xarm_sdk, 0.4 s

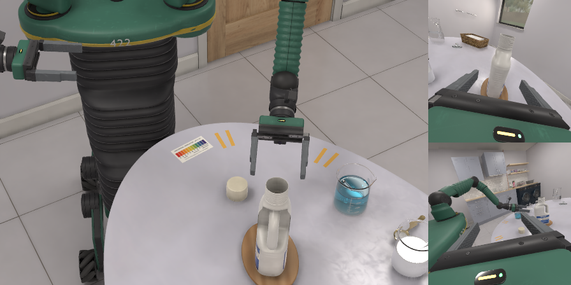R 369 -112 347, 10 99 -7, 99 -10 2, 110. L 657 359 183, 93 -23 -30, -25 -97 -1, 110. Base. Camera 1794 58 1373, -72 9 -68, 13 99 0
right.set_servo_cartesian([369.4, -112.4, 346.6, 165.5, -85.8, 98.7])
right.set_gripper_position(850)
left.set_servo_cartesian([656.8, 359.5, 182.7, -178.6, -72.8, -15.5])
left.set_gripper_position(848)
base.move(0.0, 0.0, 0.0)

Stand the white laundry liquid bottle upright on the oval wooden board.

right.set_servo_cartesian([369.5, -112.5, 346.6, 165.4, -85.9, 98.8])
left.set_servo_cartesian([648.3, 361.9, 190.8, -179.2, -73.0, -15.4])
base.move(0.0, 0.1, 0.0)
